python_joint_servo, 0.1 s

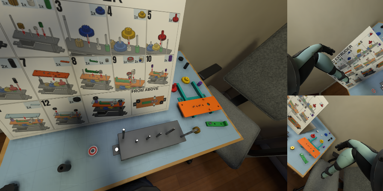R joints -66 63 135 119 160 -104 43, 316 -432 254, -1 0 -100, 100 0 -1, 81, tips 13 -10 103, 18 89 104, 3 90 105. L joints 170 42 -71 78 158 -144 131, 471 -18 384, -1 0 -100, -100 0 1, 81, tips 13 10 103, 18 -89 104, 3 -90 105. Torso joints 20. Base. Head -21 29. Camera 329 -35 319, 47 -32 -82, -32 -93 18
right.servo_j([-1.159, 1.105, 2.364, 2.078, 2.786, -1.812, 0.759])
right.gripper.move(0.081)
right.move_thumb(0.013, -0.010, 0.103)
right.move_index(0.018, 0.089, 0.104)
right.move_middle(0.003, 0.090, 0.105)
left.servo_j([2.968, 0.739, -1.235, 1.363, 2.762, -2.506, 2.283])
left.gripper.move(0.081)
left.move_thumb(0.013, 0.010, 0.103)
left.move_index(0.018, -0.089, 0.104)
left.move_middle(0.003, -0.090, 0.105)
torso.move(0.020)
base.move(0.000, 0.000, 0.000)
head.move(-0.373, 0.509)

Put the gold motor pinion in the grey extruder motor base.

right.servo_j([-1.161, 1.096, 2.377, 2.084, 2.796, -1.816, 0.763])
left.servo_j([2.975, 0.751, -1.236, 1.378, 2.769, -2.505, 2.288])
base.move(0.013, -0.005, -0.051)
